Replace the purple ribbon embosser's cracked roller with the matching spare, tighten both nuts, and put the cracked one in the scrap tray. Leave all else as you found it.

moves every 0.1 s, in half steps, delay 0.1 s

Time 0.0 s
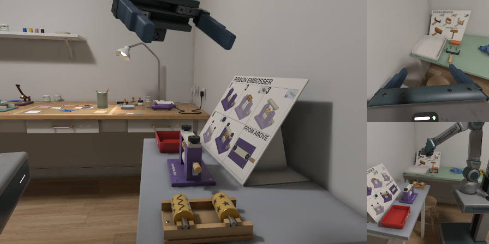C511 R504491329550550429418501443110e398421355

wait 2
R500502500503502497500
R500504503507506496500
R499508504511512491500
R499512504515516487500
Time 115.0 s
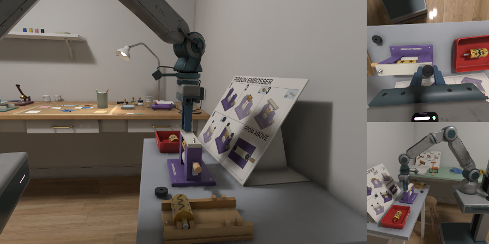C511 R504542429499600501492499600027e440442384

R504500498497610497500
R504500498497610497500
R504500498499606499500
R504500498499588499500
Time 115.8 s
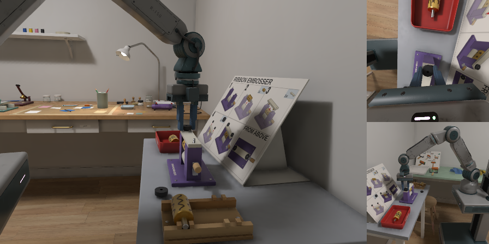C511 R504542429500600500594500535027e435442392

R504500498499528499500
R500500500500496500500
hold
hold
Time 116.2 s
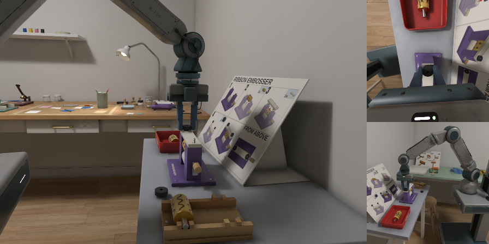C511 R504542429500600500597500524027e434442393

hold
R501500499
R501500499500496500519
hold
hold
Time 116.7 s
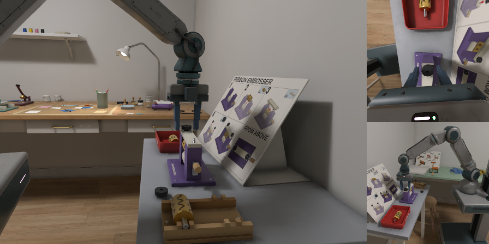C511 R504542429500600500597500526046e434442393

hold
R500496500
R498476496500494500500
R497456486501484499504
R488460452501460493500
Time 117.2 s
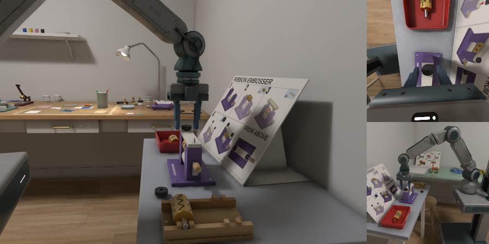C511 R504542429500600500596500527046e434442392

R480478417501436487500
R474492397498426484500
R475496396498428484500
R475500399497428483500
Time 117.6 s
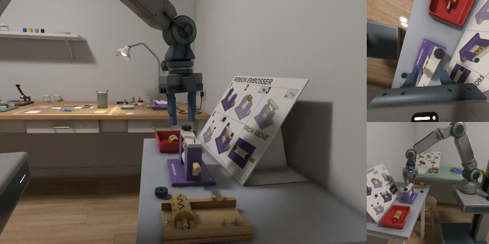C511 R500535414508600502577492563050e426433380

R474500397494428483500
R472510399490424485500
R475524404487420490500
R479552424484414502500
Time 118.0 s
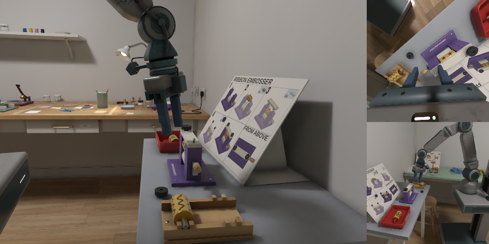C511 R495535392519598505534489593050e417426366

R480576445482414513500
R487592471482422522500
R491594486486434526500
R496580496492458520500
